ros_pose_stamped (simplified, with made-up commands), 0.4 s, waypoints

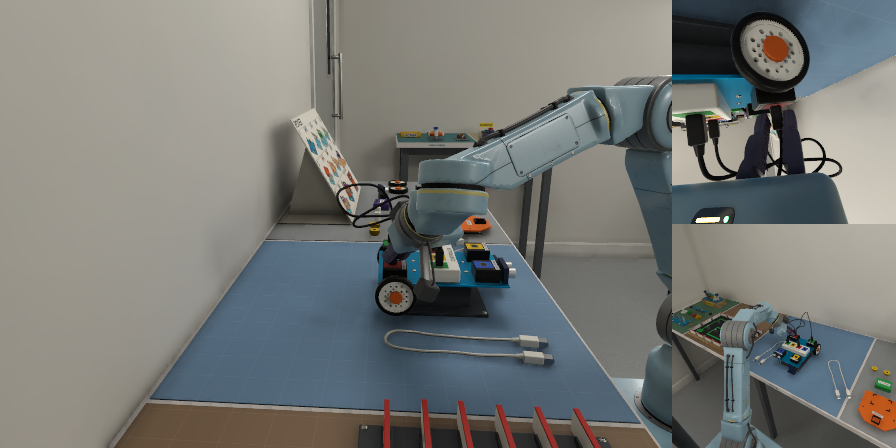R 594 91 105, 36 -63 -69, 87 50 0, 16. Base. Camera 609 837 376, 9 -95 -29, -100 -9 -1
pose: {position: {x: 0.5943, y: 0.0912, z: 0.1050}, orientation: {x: 0.461, y: 0.794, z: -0.198, w: 0.343}}
gripper: {position: 0.0158}
base: {forward: 0.0000, left: 0.0000, turn_left: 0.000}

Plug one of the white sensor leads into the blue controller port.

pose: {position: {x: 0.5487, y: 0.0984, z: 0.1529}, orientation: {x: 0.533, y: 0.759, z: -0.203, w: 0.313}}
